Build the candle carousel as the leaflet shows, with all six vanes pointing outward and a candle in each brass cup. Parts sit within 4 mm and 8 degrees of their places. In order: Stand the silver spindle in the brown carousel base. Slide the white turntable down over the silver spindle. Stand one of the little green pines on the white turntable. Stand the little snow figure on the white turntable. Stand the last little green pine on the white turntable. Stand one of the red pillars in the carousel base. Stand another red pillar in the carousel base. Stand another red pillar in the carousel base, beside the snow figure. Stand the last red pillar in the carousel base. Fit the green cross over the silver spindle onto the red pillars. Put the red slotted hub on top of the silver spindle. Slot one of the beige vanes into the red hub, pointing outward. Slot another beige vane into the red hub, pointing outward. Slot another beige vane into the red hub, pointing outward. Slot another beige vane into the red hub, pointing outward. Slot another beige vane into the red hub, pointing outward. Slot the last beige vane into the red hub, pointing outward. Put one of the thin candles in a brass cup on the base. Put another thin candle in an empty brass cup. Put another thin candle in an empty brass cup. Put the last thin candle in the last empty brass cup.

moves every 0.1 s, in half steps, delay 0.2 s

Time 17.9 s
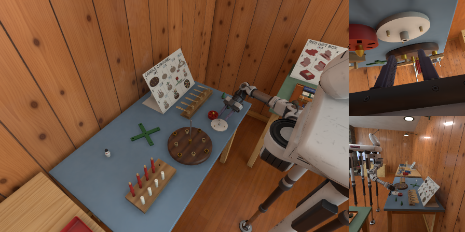C546 R580733473437557448563499423040e649677423

R486536488
R490528490
R495516494
hold
hold
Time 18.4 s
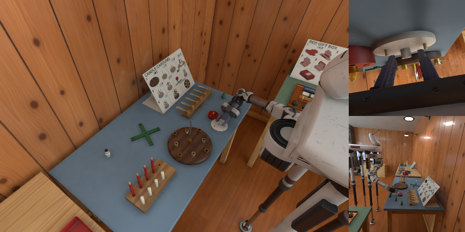C546 R577742470437557448564499423040e648681422

hold
R500500500500500500460
hold
hold
hold
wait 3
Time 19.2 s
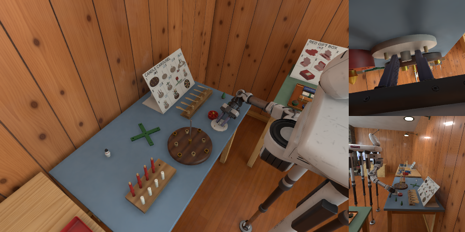C546 R576742470437557448563499423017e648681422

R500500500
R501494499
R503482494
R505468490
R506460486
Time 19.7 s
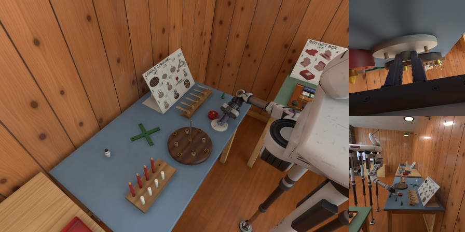C546 R577741470437557448564499423016e648680421

R508460485
R505466487
R503478492
hold
hold
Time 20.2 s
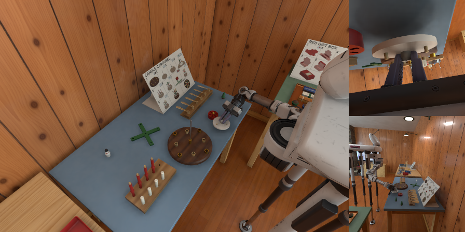C546 R578732466437557448564499423016e654676419

hold
hold
R483482497
R466462493500502500500
R442440488
R428428485e495466515
